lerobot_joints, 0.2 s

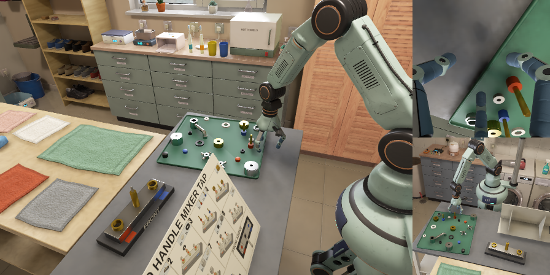R joints 32 35 112 6 29 -42, 383 -246 32, 0 0 -100, 100 8 0, 79, tips 0 -48 147, 41 24 147, -41 24 147. Torso joints 312. Base. Camera 262 685 738, 32 -75 -59, -93 -36 -5
{"j1.pos": 32.1, "j2.pos": 34.6, "j3.pos": 112.4, "j4.pos": 6.0, "j5.pos": 28.8, "j6.pos": -41.9, "grip.pos": 56, "thumb_x.pos": 0.0, "thumb_y.pos": -47.9, "thumb_z.pos": 146.5, "index_x.pos": 41.3, "index_y.pos": 23.6, "index_z.pos": 146.8, "middle_x.pos": -41.3, "middle_y.pos": 23.6, "middle_z.pos": 146.8, "t1.pos": 311.9, "forward.pos": 0.0, "left.pos": 0.0, "turn_left.pos": 0.0}

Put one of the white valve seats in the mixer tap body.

{"j1.pos": 33.2, "j2.pos": 34.8, "j3.pos": 114.7, "j4.pos": 6.8, "j5.pos": 26.2, "j6.pos": -43.8, "grip.pos": 56, "thumb_x.pos": 0.0, "thumb_y.pos": -47.7, "thumb_z.pos": 146.5, "index_x.pos": 41.6, "index_y.pos": 23.7, "index_z.pos": 146.8, "middle_x.pos": -41.7, "middle_y.pos": 23.7, "middle_z.pos": 146.8, "t1.pos": 311.9, "forward.pos": -0.1, "left.pos": -0.1, "turn_left.pos": 0.0}
